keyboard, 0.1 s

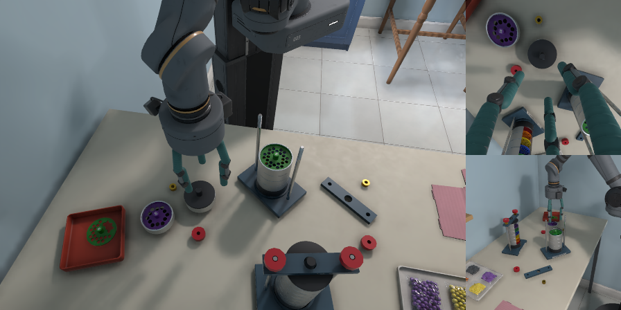R -71 516 323, 1 100 1, -20 -1 98, 69. Base. Camera 657, -2 81 59, 100 2 0

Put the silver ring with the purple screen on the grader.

> a21 f9 s7 z13
